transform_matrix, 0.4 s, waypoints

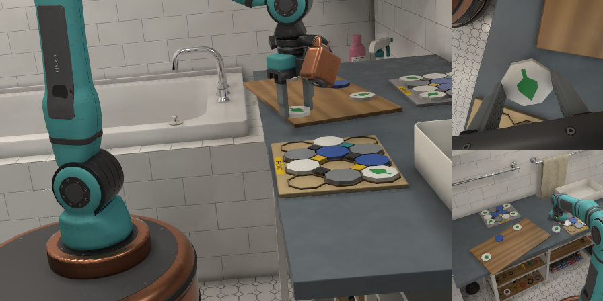R 506 -279 57, 1 1 -100, 95 32 1, 57. Camera 16 -1504 415, 24 92 -32, 95 -29 -9
matrix: -0.316 0.949 0.006 0.506 0.949 0.316 0.012 -0.279 0.010 0.009 -1.000 0.057; gripper: 0.057

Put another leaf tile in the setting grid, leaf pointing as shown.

matrix: -0.427 0.904 -0.003 0.467 0.904 0.427 0.001 -0.375 0.002 -0.002 -1.000 0.048; gripper: 0.047
